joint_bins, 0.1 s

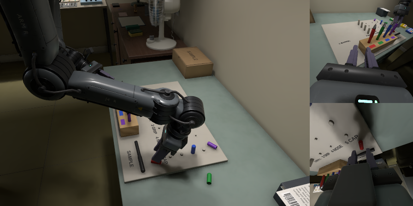R joints -7 -6 12 85 3 -102 7, 286 -253 841, -39 17 -91, -37 -93 -2, 30. L joints -22 45 -74 87 49 24 -150, 153 174 878, 77 -55 -34, -58 -81 0, 25. Torso joints 637. Base. Camera 176 -724 1409, 17 78 -60, 98 -20 0

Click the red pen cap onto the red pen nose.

121 128 127 137 114 137 109 80 128 128 128 128 128 128 128 67 128 128 128 128
